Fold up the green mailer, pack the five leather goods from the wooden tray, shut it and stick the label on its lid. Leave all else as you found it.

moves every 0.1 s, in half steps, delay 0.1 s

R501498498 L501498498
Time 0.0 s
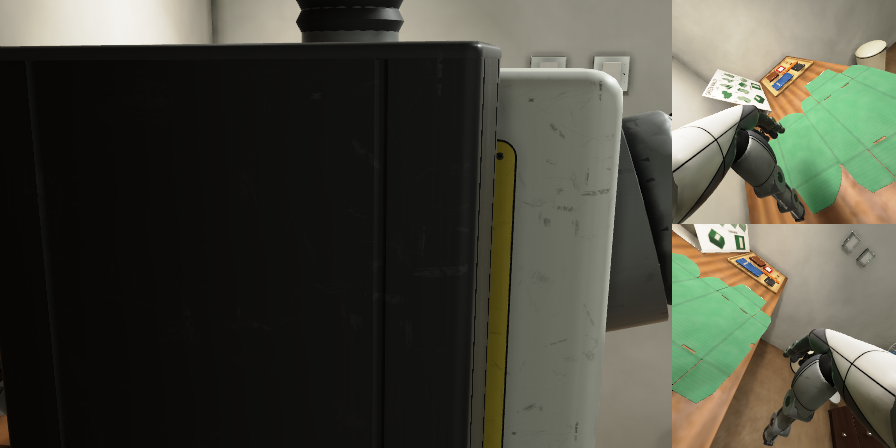C512 R553580483500600500529500596103t509490633i525612635m507613635r489613631e627531426 L451569517500600500471500404104t509510633i525388635m507387635r489387631e403583450

R501494498 L501492498
R499480497e500484500 L502480497e502482501
R500464496e500466500 L500464496e501464498
R500450496e500454500 L500450496e502454501
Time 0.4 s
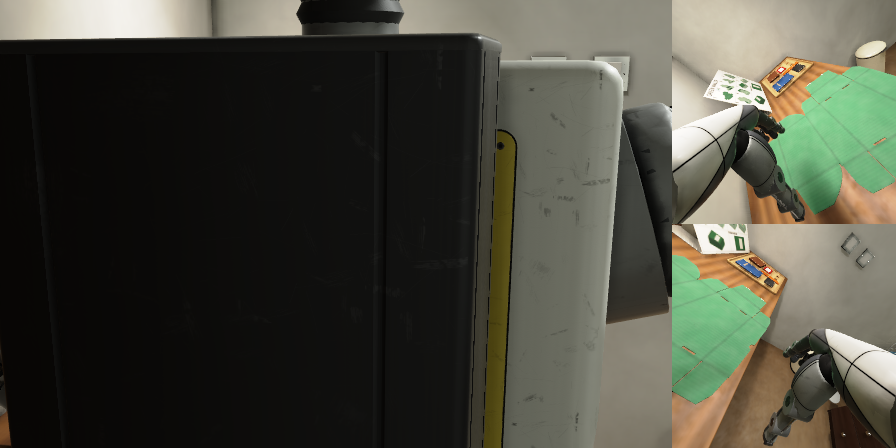C512 R553577483500600500529500596103t509490633i525612635m507613635r489613631e627529426 L451566517500600500471500404104t509510633i525388635m507387635r489387631e403581451

R502446497e500452500 L500444496e502450508
R501448498e500454500 L501446498e502452508
R501454498e500458500 L500452500e502456504
R501456498e500460500 L501456498e502458501
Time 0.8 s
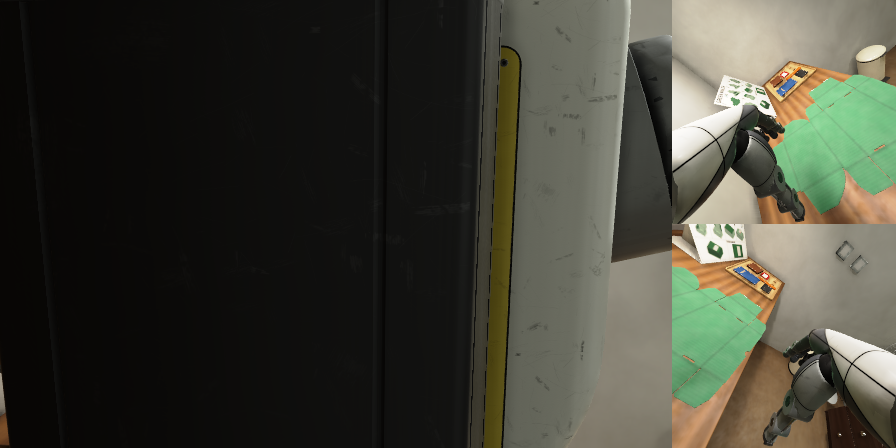C512 R553566483500600500529500596103t509490633i525612635m507613635r489613631e627519426 L451555517500600500471500404104t509510633i525388635m507387635r489387631e403571451

R501464498e500464500 L502464497e500462496
R499480497e498478499 L502478497e500474493
L499492497
hold
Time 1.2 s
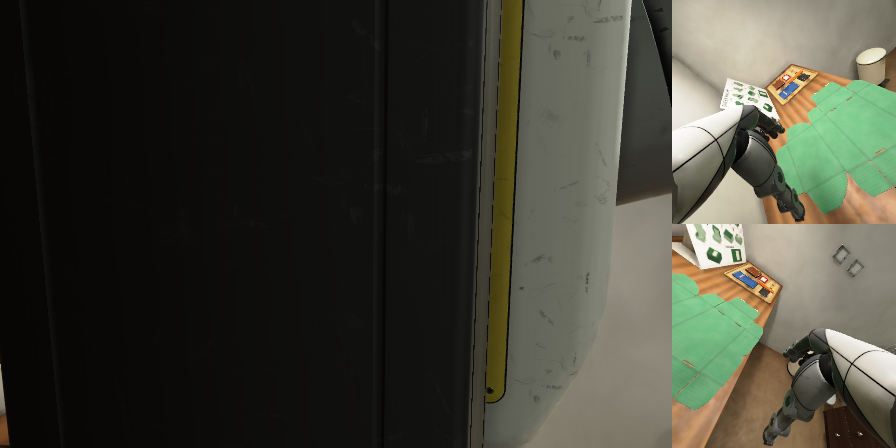C512 R553560483500600500529500596103t509490633i525612635m507613635r489613631e627511426 L451549516500600500471500404104t509510633i525388635m507387635r489387631e403563450

hold
hold
R502496497
B500498503
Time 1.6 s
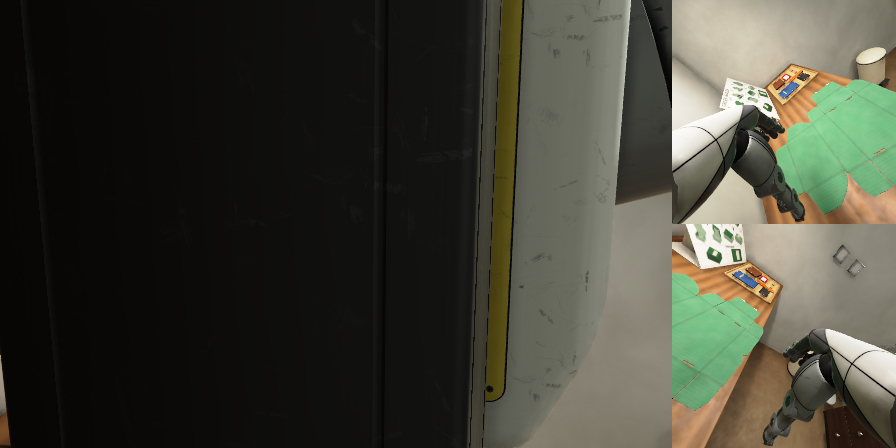C512 R553560483500600500529500596103t509490633i525612635m507613635r489613631e627511426 L451549517500600500471500404104t509510633i525388635m507387635r489387631e403563450

B499492509
B498483519
B498474529
B498466537
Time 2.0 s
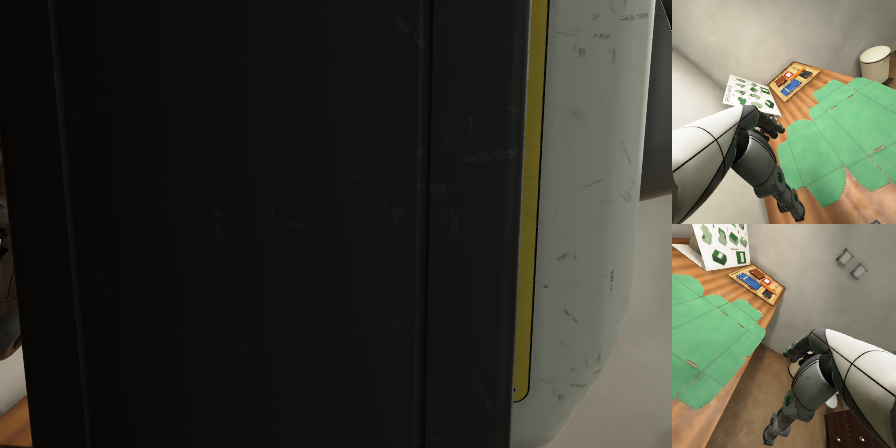C512 R552560483500600500525500597103t509490633i525612635m507613635r489613631e629511428 L448549513500600500475500403104t509510633i525388635m507387635r489387631e403563446

B497458545
B497452554
B497446561
L501498498 B497441566
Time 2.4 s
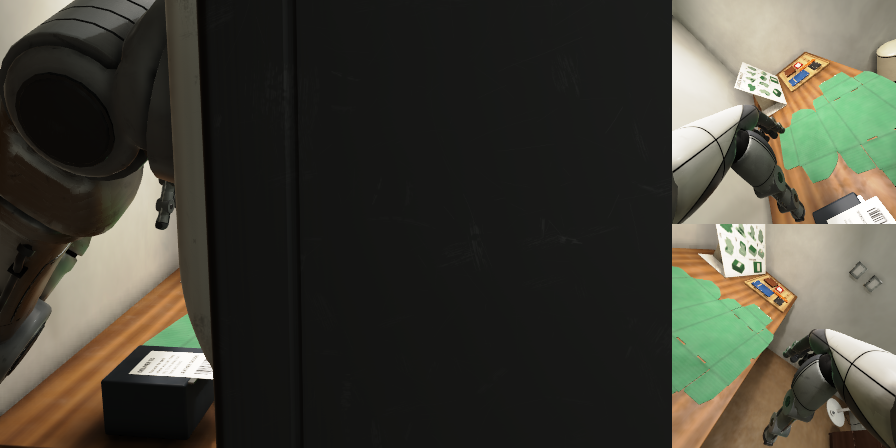C512 R551560484500600500510500599103t509490633i525612635m507613635r489613631e634511439 L444549498500600500490500401104t509510633i525388635m507387635r489387631e408563427

B497436571
B497433575
B497430577
B497429579
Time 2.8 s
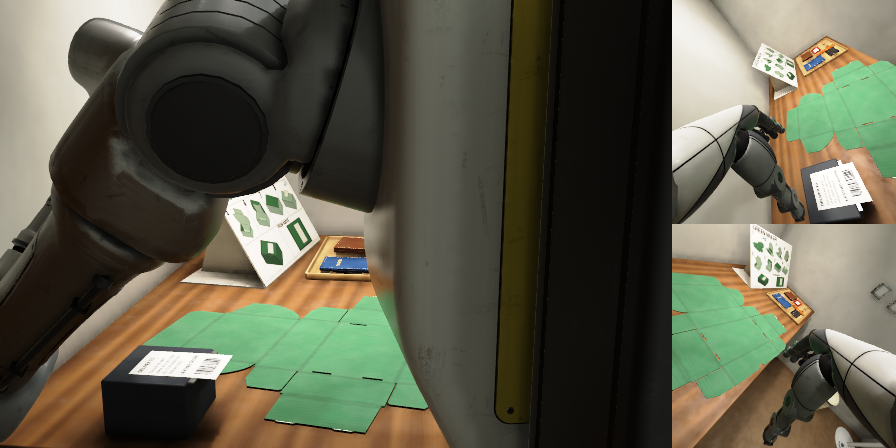C512 R549560485500600500489500599103t509490633i525612635m507613635r489613631e639511458 L441549475500600500511500401104t509510633i525388635m507387635r489387631e421563399

B497429579
B497430578
B497432575
B497435572
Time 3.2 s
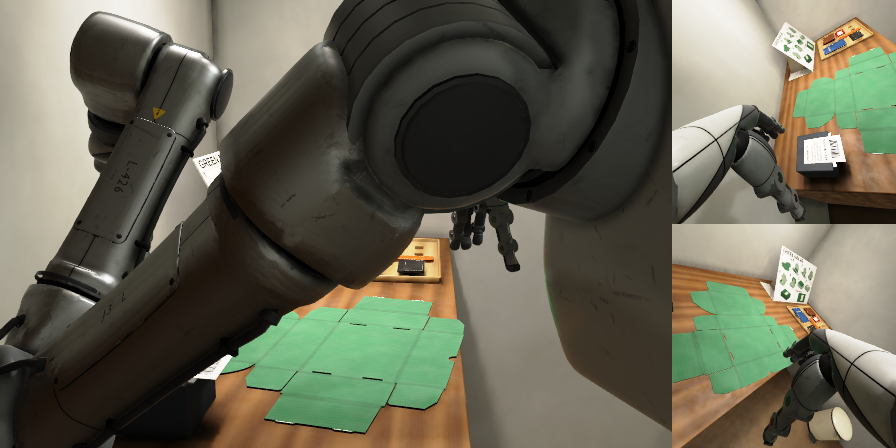C512 R546560485500600500466500594103t509490633i525612635m507613635r489613631e640511480 L444549451500600500534500406104t509510633i525388635m507387635r489387631e442563372

B497440567
B498445562
B498451555
B497457547
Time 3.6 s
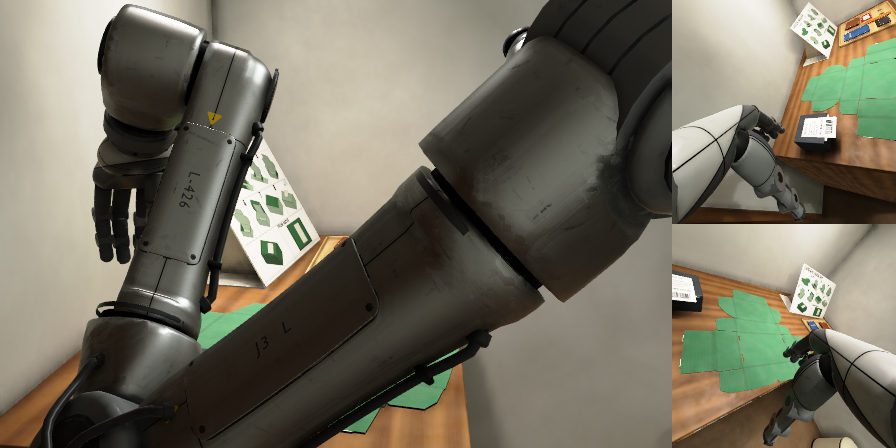C512 R544560485500600500448500585103t509490633i525612635m507613635r489613631e636511499 L450549431500600500552500415104t509510633i525388635m507387635r489387631e464563353

B497465539
B498473530
B498482521
B499490511
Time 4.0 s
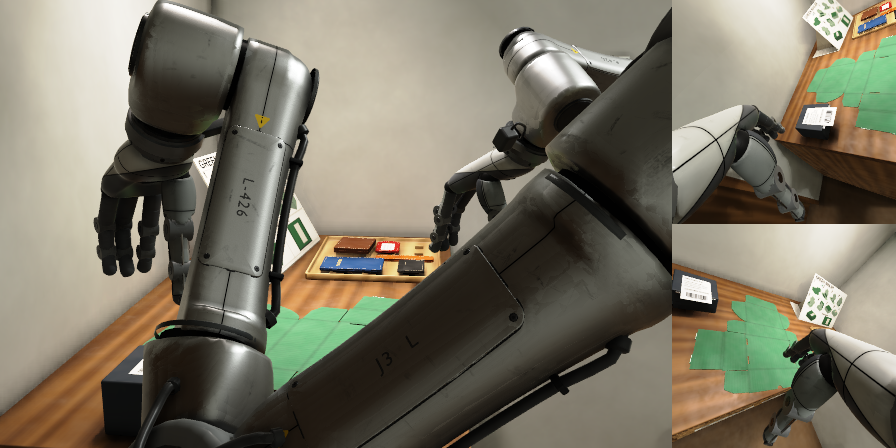C512 R543560485500600500439500579103t509490633i525612635m507613635r489613631e633511510 L456549421500600500561500421104t509510633i525388635m507387635r489387631e480563344

B500495504
B501494504
B502488509
B504480514
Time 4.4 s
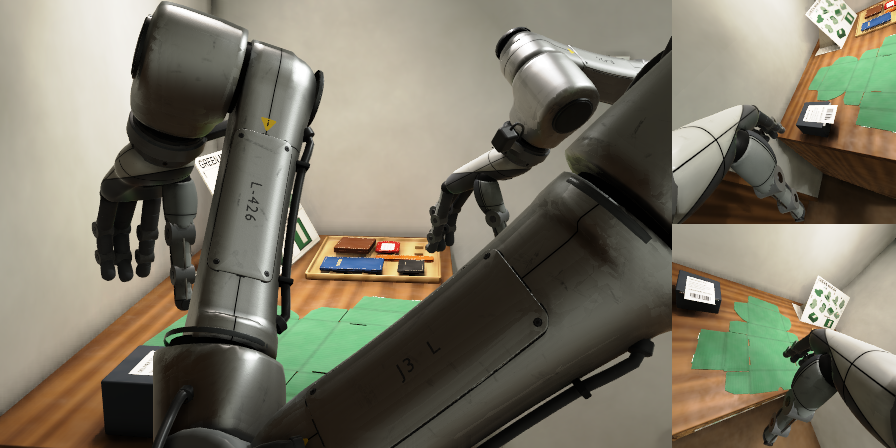C512 R542560485500600500438500578103t509490633i525612635m507613635r489613631e632511513 L456549419500600500563500422104t509510633i525388635m507387635r489387631e483563342

B506473519
B507466524
B508460528
B509455532
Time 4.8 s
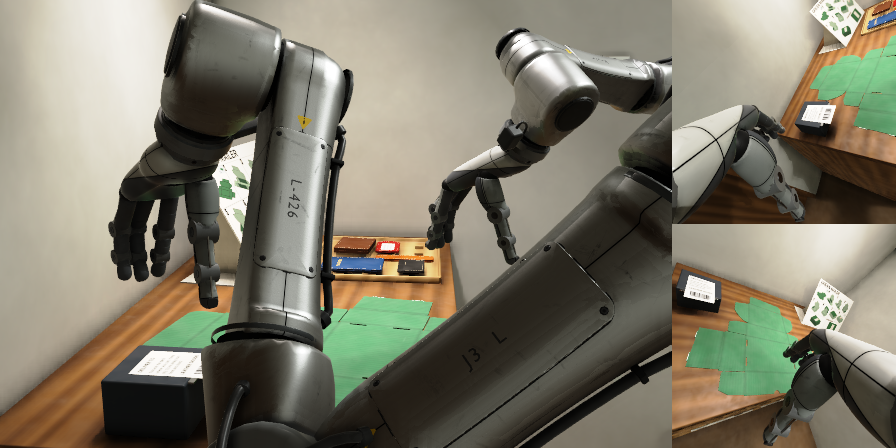C512 R544560490500600500433500574103t509490633i525612635m507613635r489613631e631511522 L462549420500600500567500426104t509510633i525388635m507387635r489387631e492563344

B510450536
B512445539
B513441542
B514437545
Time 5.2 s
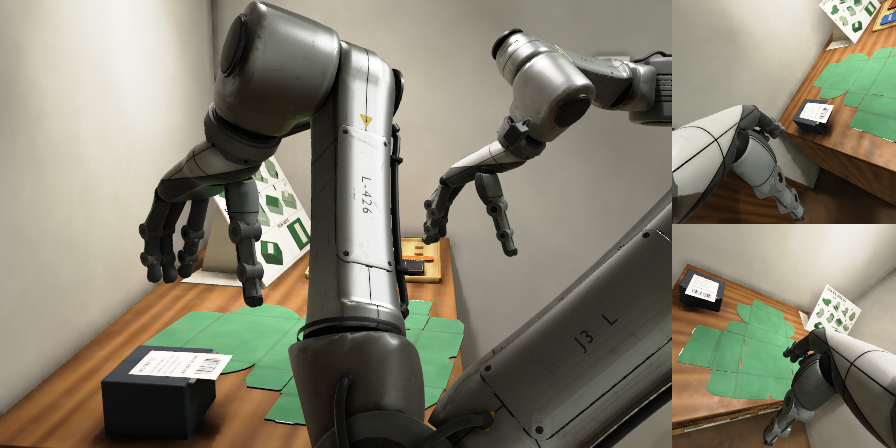C512 R544560499500600500425500566103t509490633i525612635m507613635r489613631e628511540 L471549420500600500575500434104t509510633i525388635m507387635r489387631e508563348

B514434547
B515431549
B515430550
B516429551
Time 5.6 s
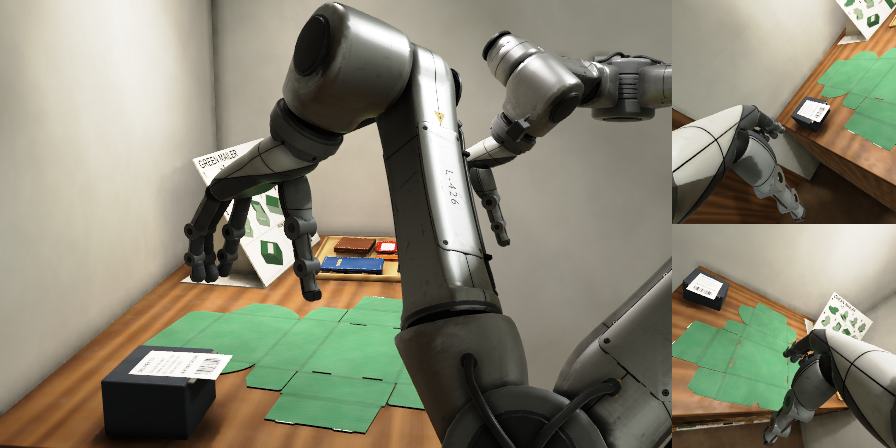C512 R544560511500600500416500555103t509490633i525612635m507613635r489613631e621511563 L482549422500600500584500445104t509510633i525388635m507387635r489387631e529563356

B516429551
B516429551
B515430550
B515432548
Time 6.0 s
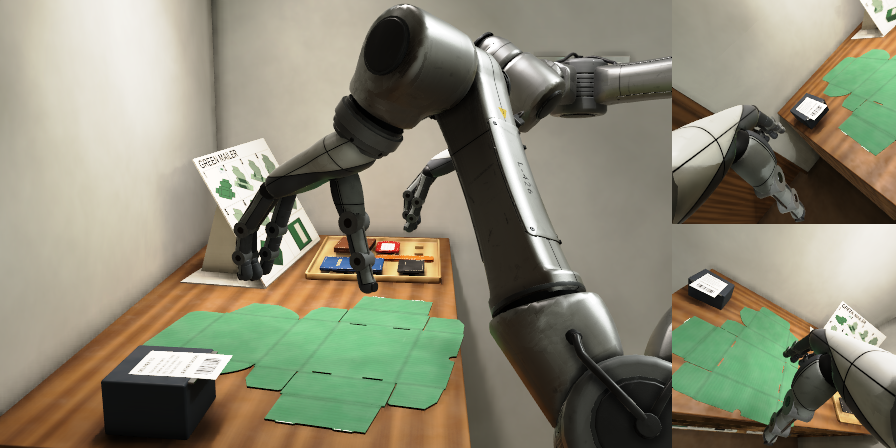C512 R541560523500600500409500541103t509490633i525612635m507613635r489613631e609511586 L494549426500600500591500459104t509510633i525388635m507387635r489387631e551563368

B514435546
B514438545
B513441542
B511446539
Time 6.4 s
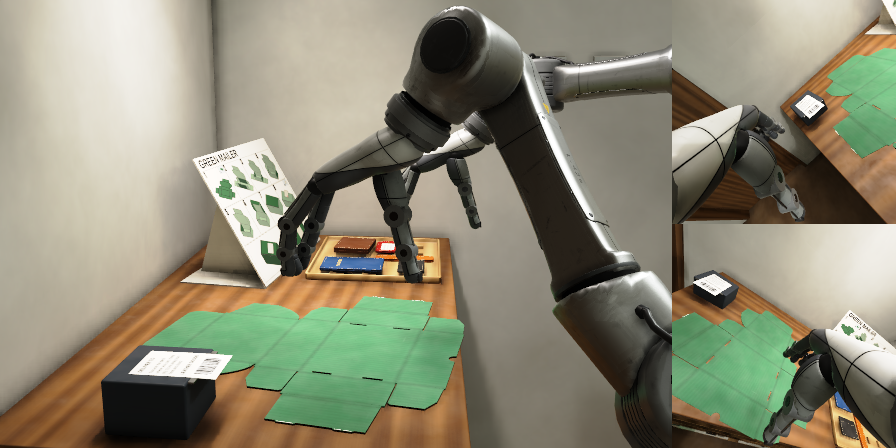C512 R537560534500600500404500528103t509490633i525612635m507613635r489613631e596511606 L504549432500600500596500472104t509510633i525388635m507387635r489387631e569563382

B510451535
B509456531
B508462527
B506468523
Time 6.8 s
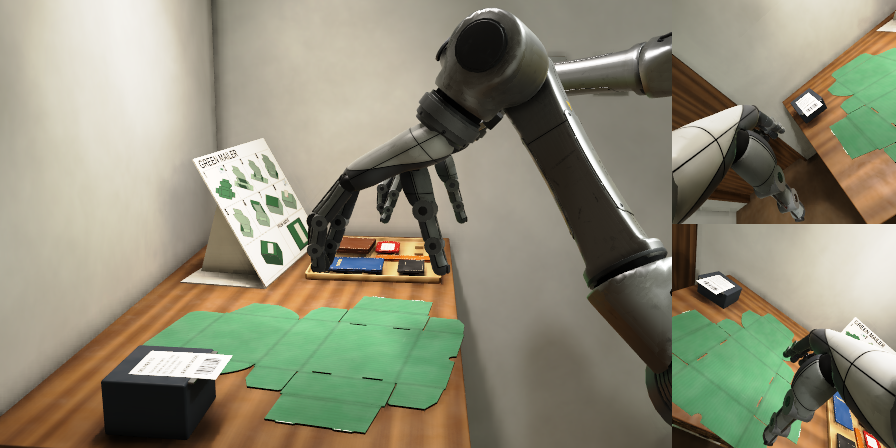C512 R533560542500600500402500518103t509490633i525612635m507613635r489613631e584511620 L511549437500600500598500482104t509510633i525388635m507387635r489387631e581563394

B505475518
B504482513
B502489508
B500495503
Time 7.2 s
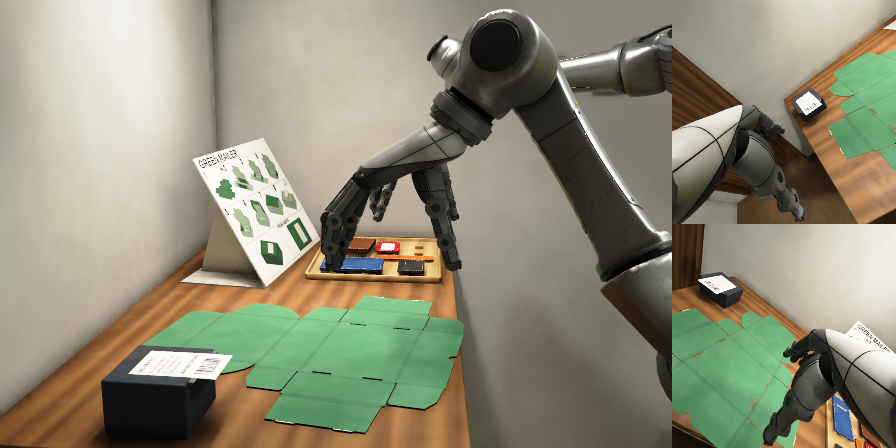C512 R531560546500600500401500513103t509490633i525612635m507613635r489613631e576511627 L514549439500600500599500487104t509510633i525388635m507387635r489387631e587563401

hold
hold
hold
hold
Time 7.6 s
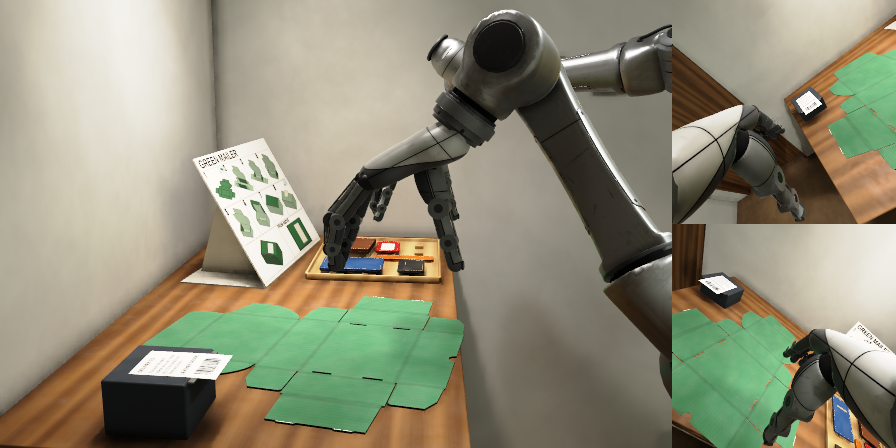C512 R531560545500600500401500513103t509490633i525612635m507613635r489613631e576511628 L514549439500600500599500487104t509510633i525388635m507387635r489387631e587563402

hold
hold
hold
hold
R504500500498500499500
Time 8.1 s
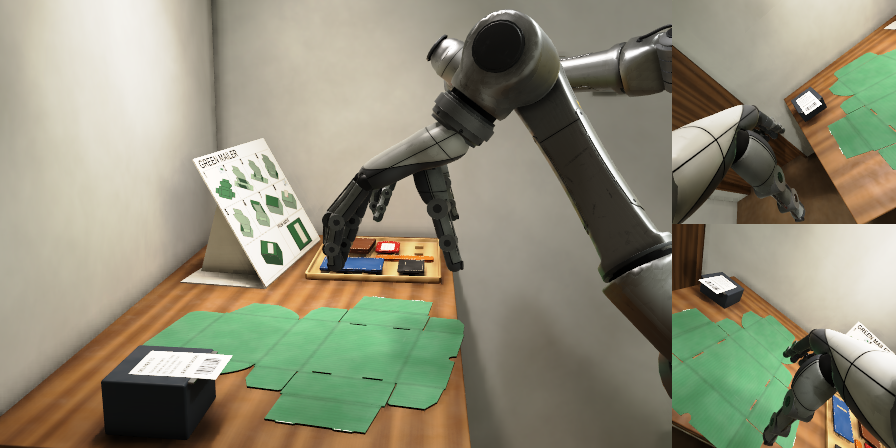C512 R531560545500600500401500513103t509490633i525612635m507613635r489613631e576511628 L514549439500600500599500487104t509510633i525388635m507387635r489387631e587563402

R510504494496500495500
R518510489490500490500e502502501
R525514480485500487500e503500506
R536516474479500481500e506508506
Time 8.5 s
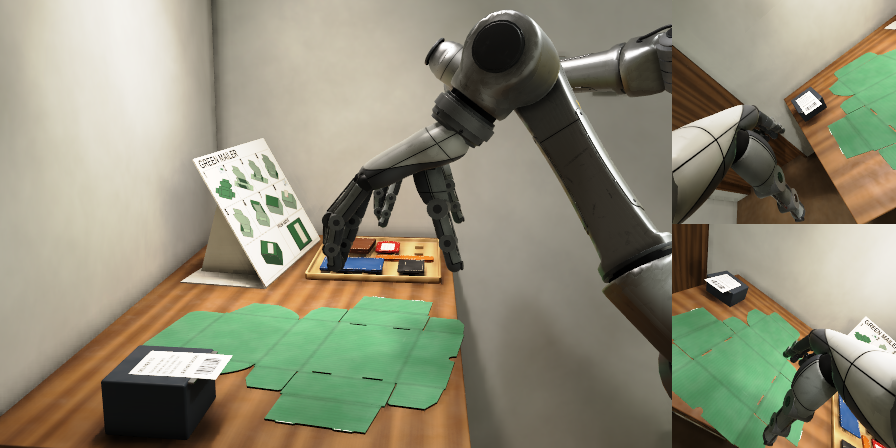C512 R534562543506600495401506513103t509490633i525612635m507613635r489613631e576512628 L514549439500600500599500487104t509510633i525388635m507387635r489387631e587563402

R544518468474502473500e508514507
R550514462468504468500e508510507
R556510454461506464500e512514511
R560500447455512458500e514518512
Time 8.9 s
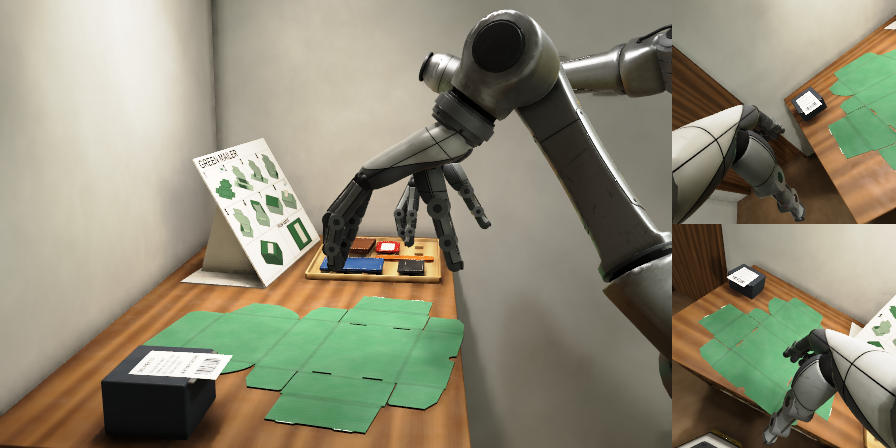C512 R544565535525593475405529511103t509490633i525612635m507613635r489613631e577513629 L514549439500600500599500487104t509510633i525388635m507387635r489387631e587563402

R558486443449518452500e515518513
R550472441447522448500e515518513
R539458440443530442500e515518513
R521442443439538437500e519520515
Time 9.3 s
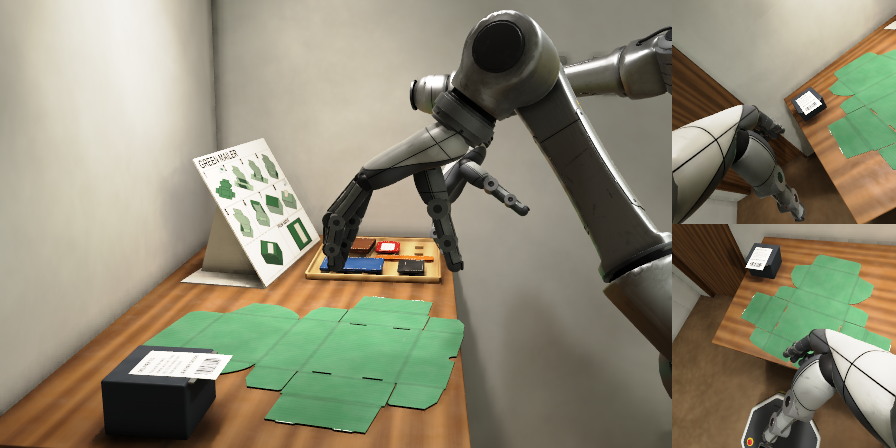C512 R557560520548564440423563507103t509490633i525612635m506613635r489613631e580516631 L514549439500600500599500487104t509510633i525388635m507387635r489387631e587563402

R498430451438546435500e521522516
R468422463439554430500e522524517
R437418477437564425500e523526516
R406420492435578412500e524532514
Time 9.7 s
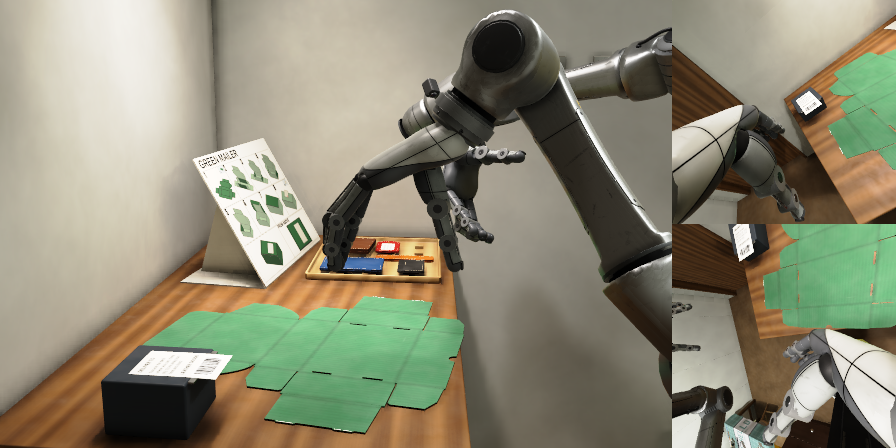C512 R553543509537507407464593492103t509490633i525612635m506613635r489613631e583519634 L514549439500600500599500487104t509510633i525388635m507387635r489387631e587563402

R387432504435588396500e522536510
R393452510439586386500e517538503
R414472513441576385500
R434492518442568388500
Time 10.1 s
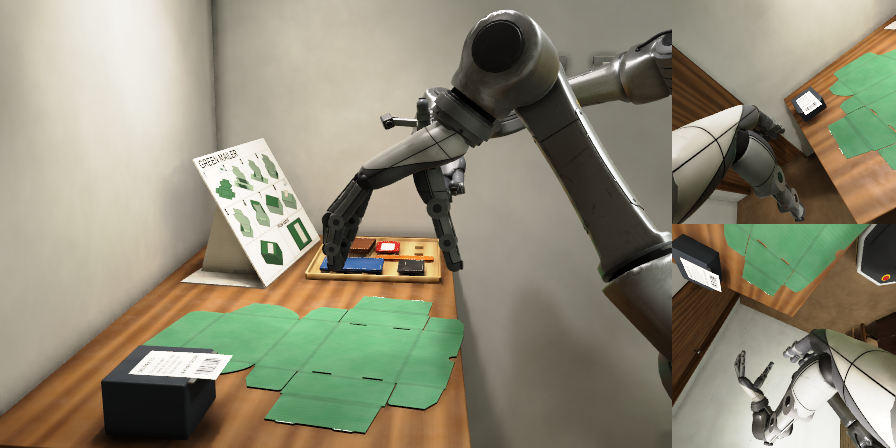C512 R527528509464464414522586455103t509490633i525612635m506613635r489613631e587524636 L514549439500600500599500487104t509510633i525388635m507387635r489387631e587563402

R444508525441562390500
R448524535440560392500
R450534547437562392500e510534494
R450546563436566394500e511526497
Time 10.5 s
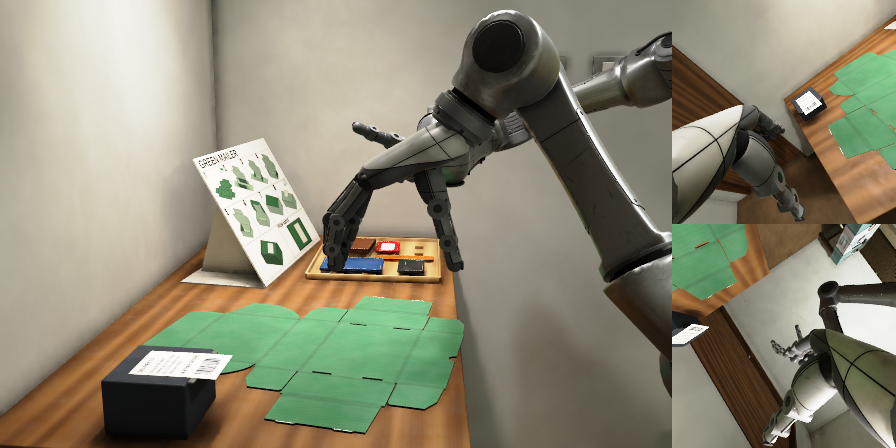C512 R512532517411490455541527413103t509490633i525612635m506613635r489613631e589531635 L514549439500600500599500487104t509510633i525388635m507387635r489387631e587563402

R450554579434570398500e515524502
R458564593436574403500e518522506
R472572601439578410500e518518508
R487576599444578417500e517514507
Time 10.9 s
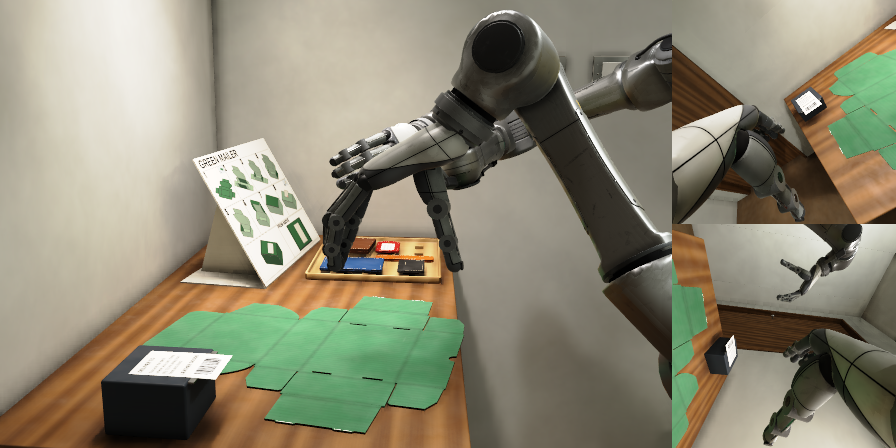C512 R501547536413550495487468406103t509490633i525612635m506613635r489613631e592535636 L514549439500600500599500487104t509510633i525388635m507387635r489387631e587563402

R503574592448576426500e515512506
R516572581456572436500e513512505
R526566571464566442500e511510504
R532558560469560450500e510508503
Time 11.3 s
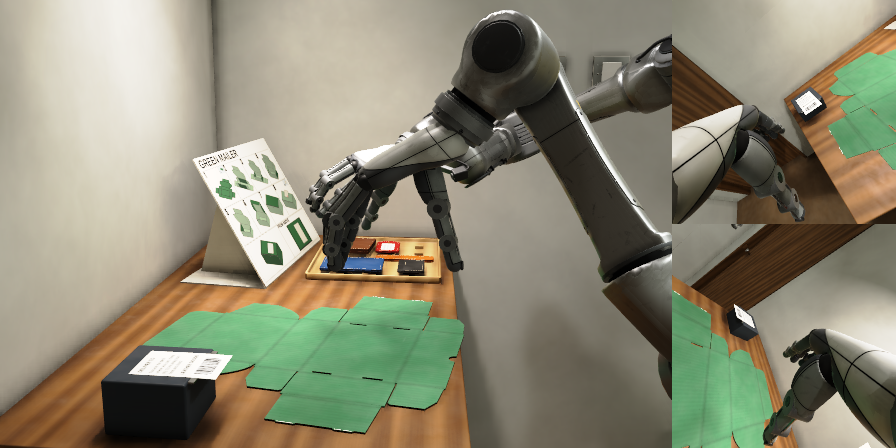C512 R504565555453588506425464444103t509490633i525612635m506613635r489613631e596538638 L514549439500600500599500487104t509510633i525388635m507387635r489387631e587563402

R533548551476552458500e508506502
R533540542483546465500e506506501
R530532531488538472500e503504499
R525522524491528479500e500500500
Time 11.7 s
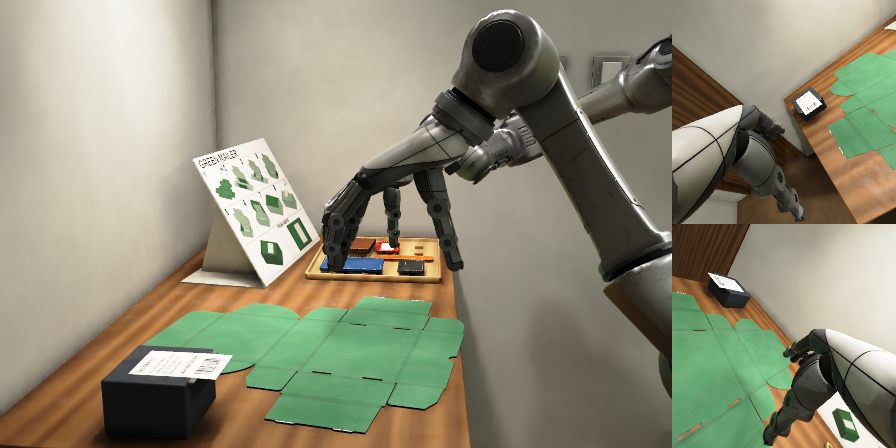C512 R511576565482598501403483481103t509490633i525612635m506613635r489613631e599539640 L514549439500600500599500487104t509510633i525388635m507387635r489387631e587563402

R518514517495520485500
R511506509498512492500
R505502503
hold
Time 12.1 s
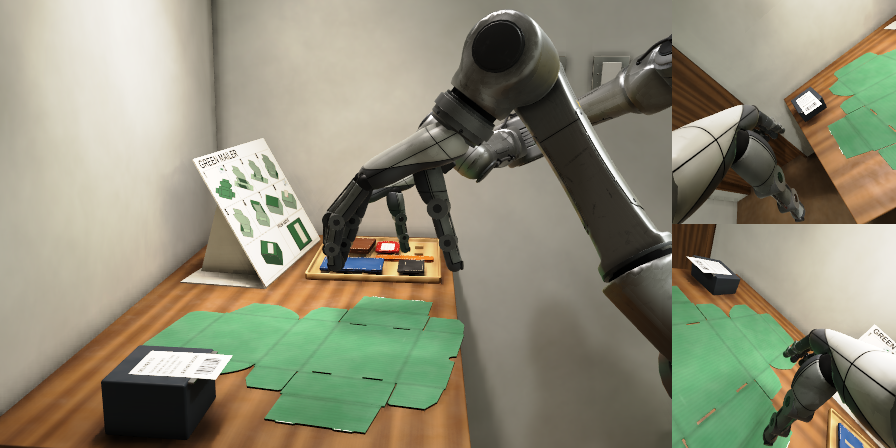C512 R515579568492600499401492495103t509490633i525612635m506613635r489613631e600540640 L514549439500600500599500487104t509510633i525388635m507387635r489387631e587563402

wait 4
R504496500
hold
hold
hold
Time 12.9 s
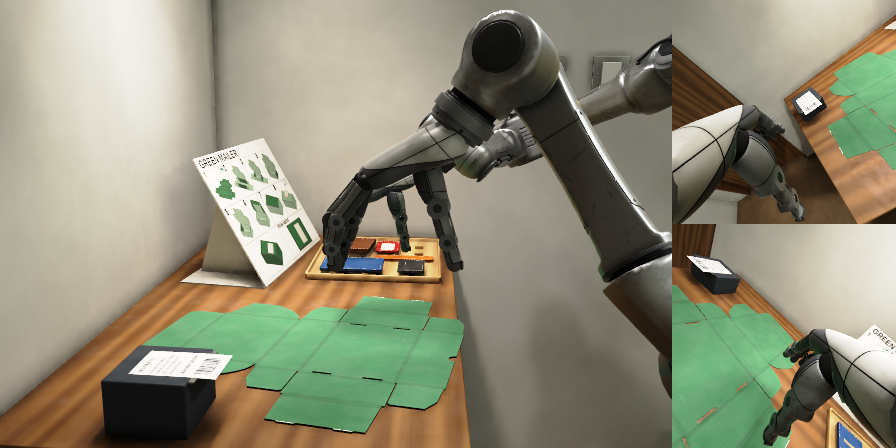C512 R515579568492600500401492494103t509490633i525612635m506613635r489613631e600540640 L514549439500600500599500487104t509510633i525388635m507387635r489387631e587563402

L501500503
L494504515501500503500e496498502
L485510535500498504500e492496502
L476518558499498509500e488492505
L468528579499500513500e488492505
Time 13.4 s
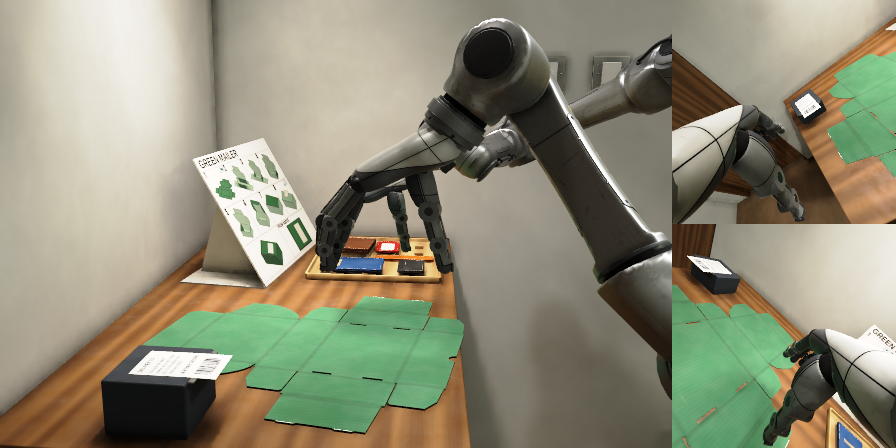C512 R515579568492600500401492494103t509490633i525612635m506613635r489613631e600540640 L511551444498600500599502488104t509510633i525388635m507387635r489387631e586563402

L468538595502502517500e486492504
L474548605503504518500e486492504
L485556611503508518500e488492505
L496562611503512518500e491492504
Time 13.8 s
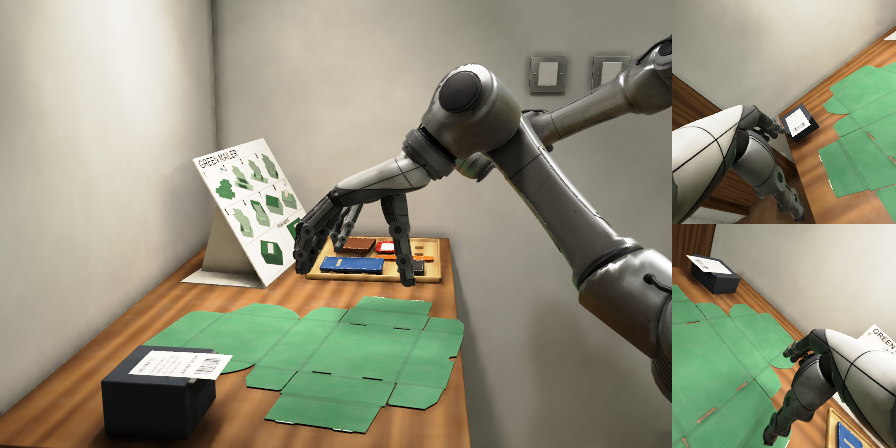C512 R515579568492600500401492494103t509490633i525612635m506613635r489613631e599540640 L504560465487599500598513486104t509510633i525388635m507387635r489387631e583561403

L510566603506514517500e492494502
L520564590506516513500e494494499
L524556574507516508500e496496500
L522542554506512506500e497496501
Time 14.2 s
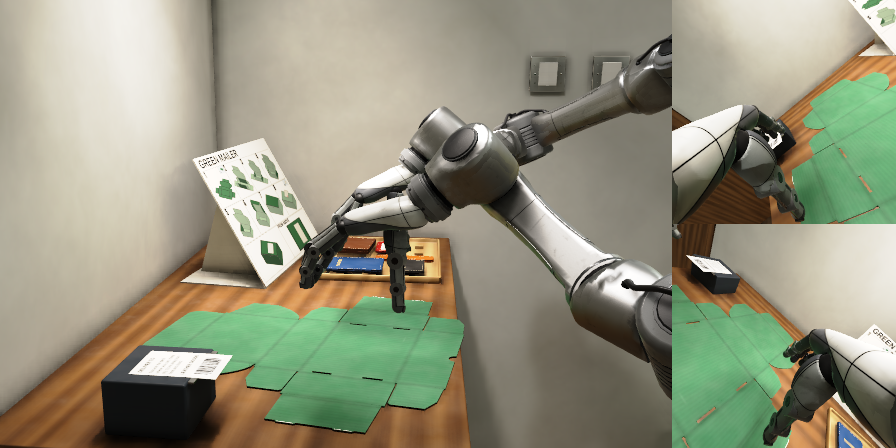C512 R515579568492600500401492494103t509490633i525612635m506613635r489613631e600540640 L505574486477597504594523477104t509510633i525388635m507387635r489387631e581559403

L516528532505508503500e498498499
L509512512
hold
hold
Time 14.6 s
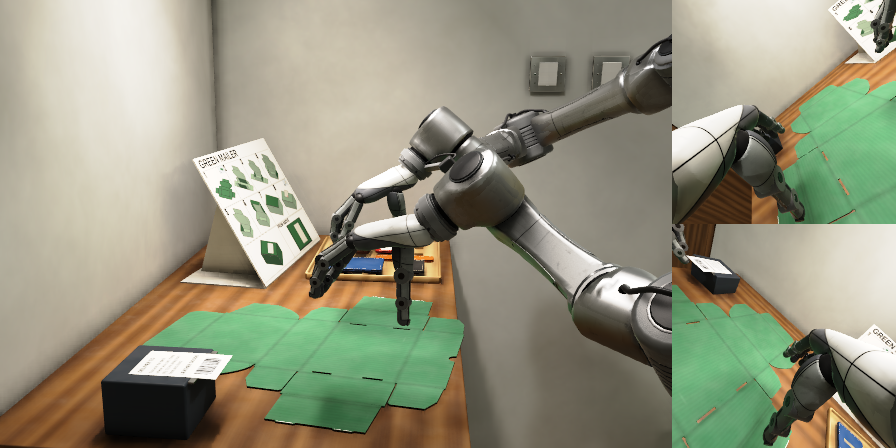C512 R515579568492600500401492494103t509490633i525612635m506613635r489613631e600540640 L508579492475597507593526473104t509510633i525388635m507387635r489387631e581559403

hold
hold
L503496499
L504496500
hold
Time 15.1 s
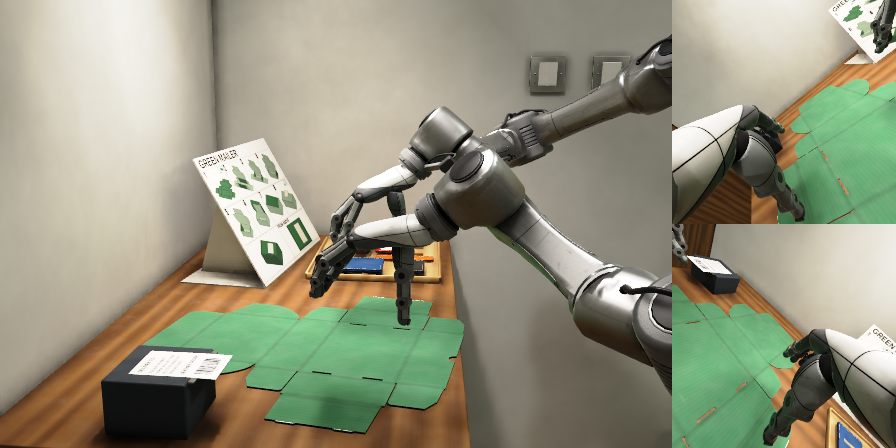C512 R515579568492600500401492494103t509490633i525612635m506613635r489613631e600540640 L508579492475597508593526473104t509510633i525388635m507387635r489387631e581559403

hold
hold
R507514527500518493500t500503501i500497501m500497500r500497500 L464512486493502484500t500497501i500503501m500503500r500503500
R512530555497538485500t501506501i500494501m500494500r500494500 L425526473488502468500t501494501i500506501m500506500r500506500
R510542566498544480500t501509500i500491500m500491500r500491500 L410532469488500461500t501491500i500509500m500509500r500509500
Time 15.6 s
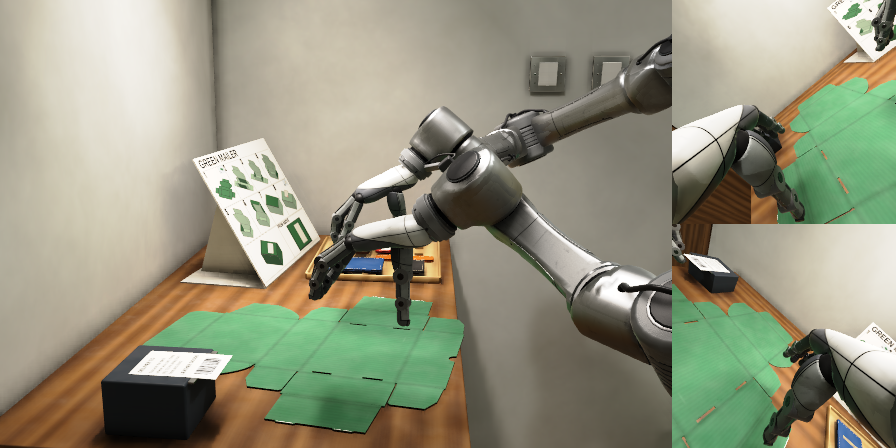C512 R516580570494600500400494499103t509491633i525612635m506612635r489612631e600540640 L505580491480598506594521472104t509509633i525388635m507388635r489388631e579557403

R507548560497540482500t502510500i500491499m500490500r500490500e505510499 L415536472490500464500t502490500i500509500m500510500r500510500
R499562541498528487500t500509501i500497500m500497500r500495500 L437552482492500477500t500491501i500503500m500503500r500505500
R492576521t500499500m500499500r500499500 L458572492497500489500t500501500i500499500m500501500r500501500
R492584507t500500499i500498500m500498500r500498500 L478586499t500500499i500502500m500502500r500502500e498524531
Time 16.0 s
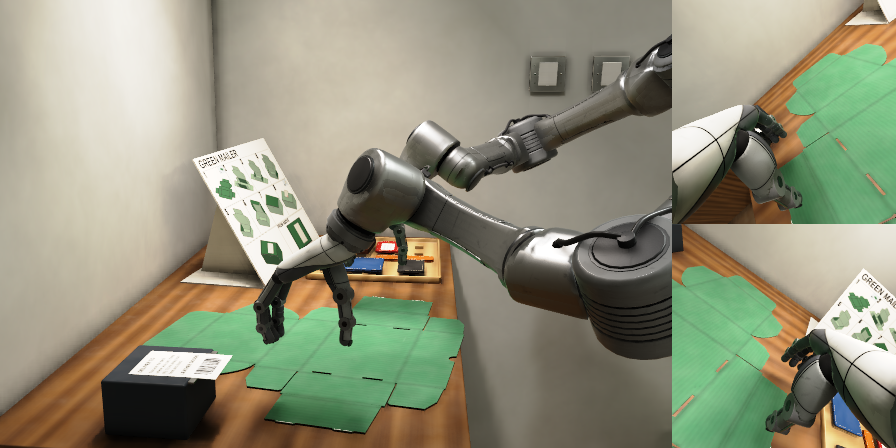C512 R517591582506600497404507527082t511503634i525601635m506602635r489601631e602543640 L489590485505600498595495471082t511497634i525399636m506399635r489399631e567548410

R494584503502502501500t500512500i500492500m500495500r500498500 L488590500t500488500i500507501m500505500r500502500
R498568499t500499500i500502500m500499500r500499500 L498574499499500502500t500501500i500499500m500501500r500501500
R503546499t500498500i500501500m500499500 L505552499t500502500i500500499m500501500
R503520499t499495499 L505526499t499505499i500499499
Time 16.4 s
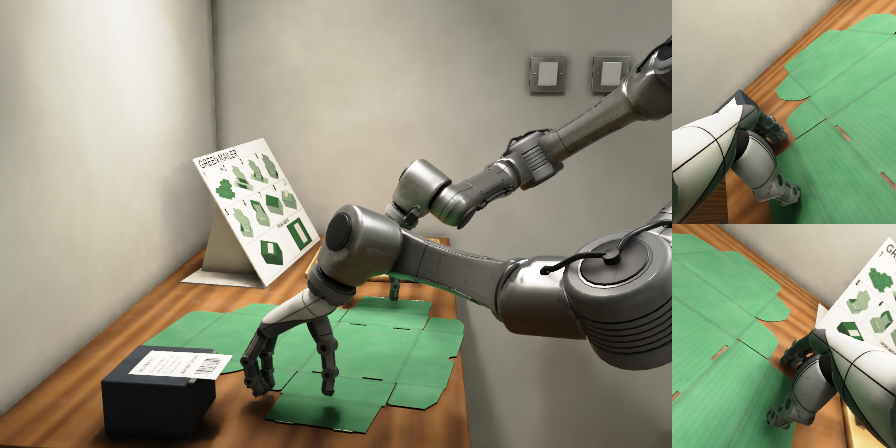C512 R515608583507600498405507529074t512508635i525598636m506599635r489600631e604551636 L485608485507600498595492471074t512492635i525402636m506401635r489400631e568553415

Rm500501500
Rm500500501 Lm500501501
Li500502500m500501501
R504514500 L505512499
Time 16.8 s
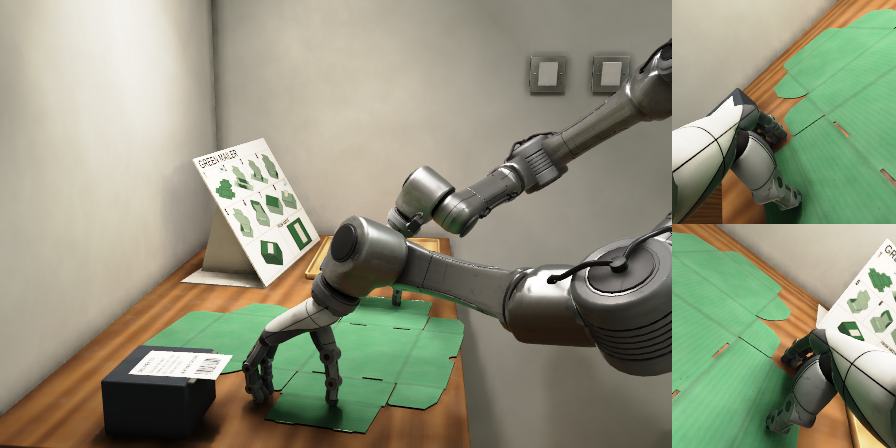C512 R515609583504600498404504529079t511503634i525599636m506599635r489600631e605553635 L485609485504600498595495471080t511497634i525400635m506400635r489400631e570555415

R514506496i500501499 L514506496
R522500494499498495500e502492508 L525498493499498495500
R516498496499494495500 L537498489500494496500
R505500499499488495500m500495501 L545498487499488497500m500504501
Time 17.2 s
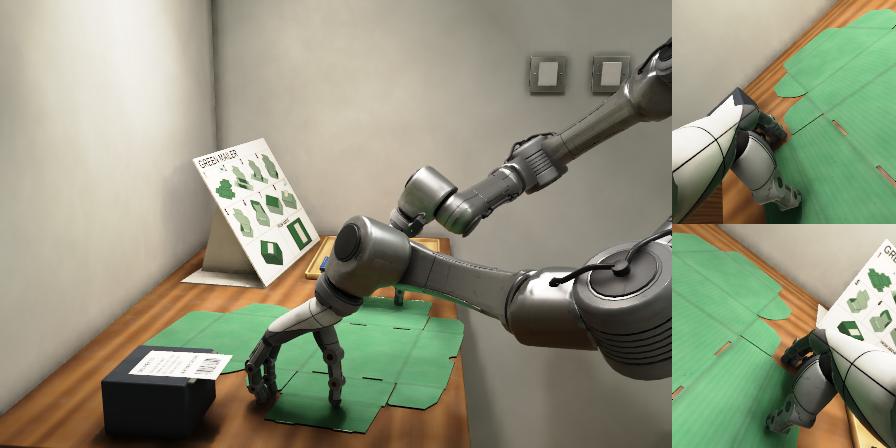C512 R516609583504600498404504528082t511503634i525599635m506604635r489600631e606552636 L487609484505600498596495471081t511497634i525401635m506398635r489400631e571555413

R501500498499486497500i500500501m500495501 L547500486499486497500i500499500m500503501
R497500498499486497500m501496501 L546500488499486497500
R495502497499484497500m501496501 L546500488499486497500
R495502497499484497500 L544502488499486497500
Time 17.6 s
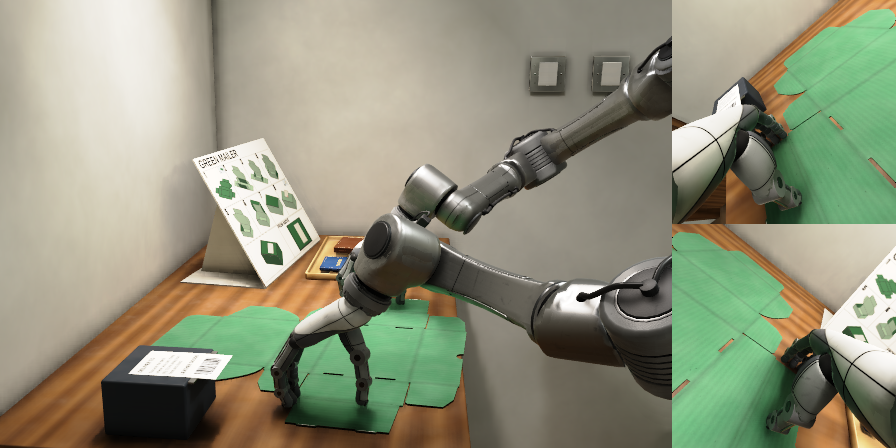C512 R516609583506600499402506520080t511503634i525600635m506599636r489600631e606550638 L496609482506600499598494480080t511497634i525401635m507401636r489400631e576559409

R499502497498490499500m501500501 L527502493i500501500
R499498497m501502500 L509498496m500501499
R497480498m501503500 L497480501
R491462499m501503500 L492462502e478480501
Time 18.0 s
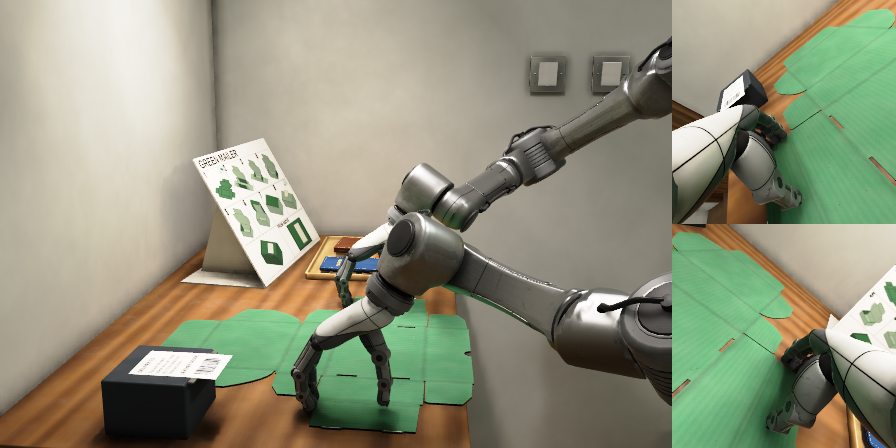C512 R516609583506600499401506513078t511503634i525599636m506596636r489600631e605549638 L502608480506600499599494486080t511497634i525401635m507401636r489400631e580561407

R494468499m500502500 L495468501500498500500e483482502
R500486500 Lm500499500
hold
L503498499
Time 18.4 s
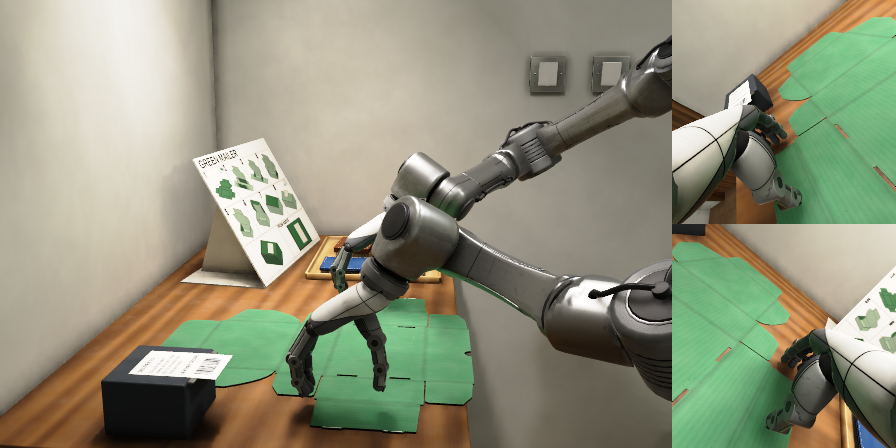C512 R514604583506600499401507513080t511503634i525599636m507599636r489600631e604546639 L501603481507600499599493487079t511497634i525401635m507402635r489400631e577558407

R501492498 L503492499
R501460494500494500500 L510464506501500503500
R500430484500486500500 L524440514500500507500
R499446465499468502500 L549452528502500513500
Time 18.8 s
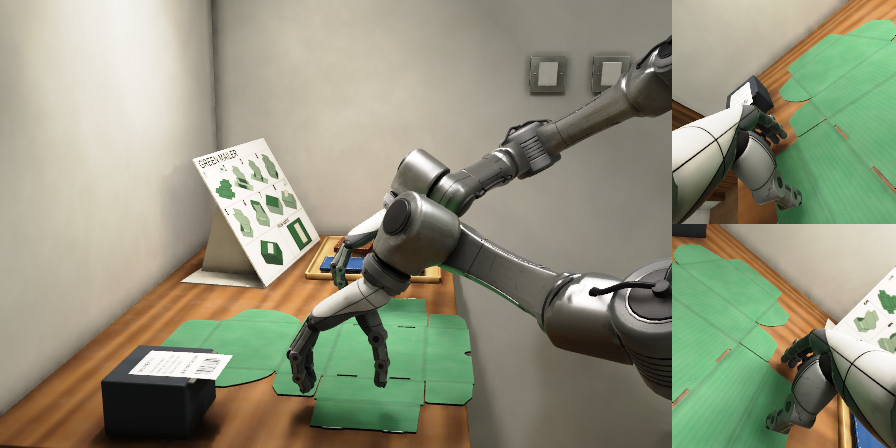C512 R514600582506600499401507511080t511503634i525599636m507599636r489600631e603544640 L501600481506600499599494487080t511497634i525401635m507401635r489400631e577557407

R498480448499452502500e478476499 L572480544503500518500
R496502442499446502500e476482493 L581502551501502522500
R494508441498446503500e475486488 L583512552501502522500
R495510440496446502500 L583516552503500523500
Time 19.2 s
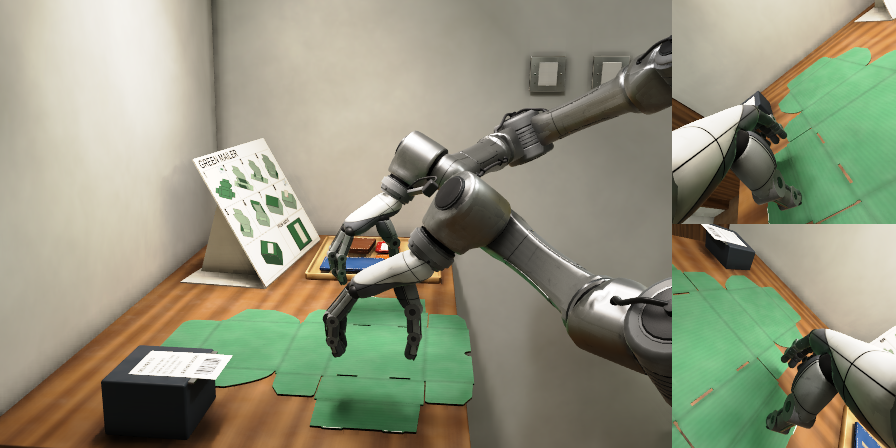C512 R513594573505600501402506480080t511503634i525599636m507599636r489600631e599539640 L514594489493600501599507487080t511497634i525401635m507401635r489400631e582563407

R497510441496444502500 L585516553503500523500e541550528
R495510440496444502500 L585516553504500521500
R495510440498446503500 L583518552504500521500
R495510440498446503500 L583518552503500523500
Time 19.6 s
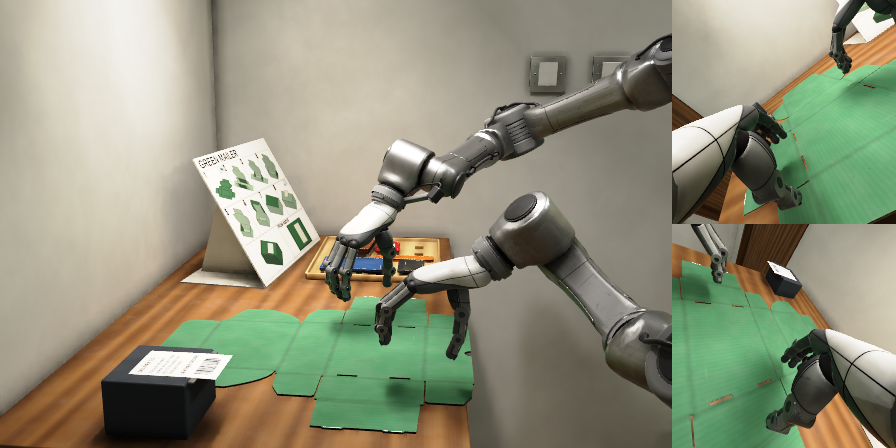C512 R512597560503600501418503442080t511503634i525599636m507599636r489600631e593535637 L530597501476597503596524487080t511497634i525401635m507401635r489400631e591574413

R495510440496444502500 L579516548502502520500e540540535
R494508441496446502500 L551510532502502513500e520520521
R496514442498448503500
R496536451499456502500
